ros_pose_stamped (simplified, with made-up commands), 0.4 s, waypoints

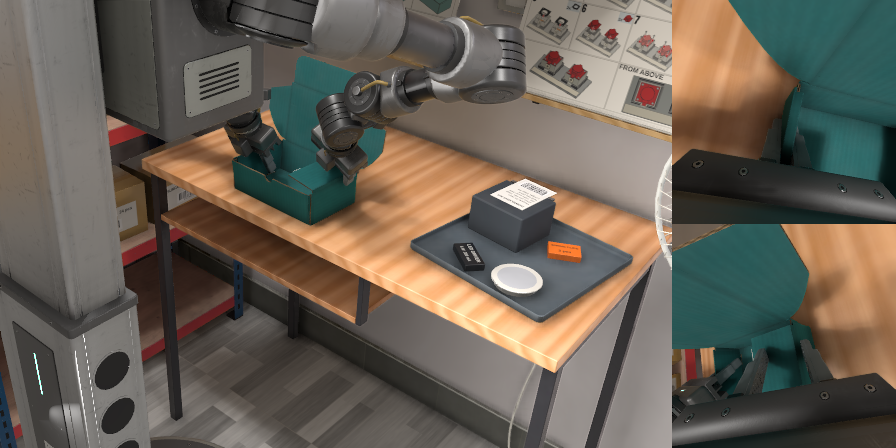R 489 -38 887, 51 37 -78, -2 -90 -44, 46. L 495 162 825, 47 -1 -88, -3 -100 0, 9. Base. Camera -614 -887 1584, 68 52 -51, 63 -77 5
right_pose: {position: {x: 0.4892, y: -0.0380, z: 0.8868}, orientation: {x: -0.940, y: 0.069, z: -0.255, w: 0.218}}
right_gripper: {position: 0.0465}
left_pose: {position: {x: 0.4945, y: 0.1624, z: 0.8246}, orientation: {x: 0.970, y: -0.012, z: 0.241, w: 0.004}}
left_gripper: {position: 0.0089}
base: {forward: 0.0000, left: 0.0000, turn_left: 0.000}

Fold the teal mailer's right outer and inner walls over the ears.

right_pose: {position: {x: 0.4907, y: -0.0307, z: 0.8749}, orientation: {x: -0.963, y: 0.028, z: -0.260, w: 0.067}}
right_gripper: {position: 0.0434}
left_pose: {position: {x: 0.4964, y: 0.1618, z: 0.8190}, orientation: {x: 0.966, y: -0.013, z: 0.259, w: 0.005}}
left_gripper: {position: 0.0071}
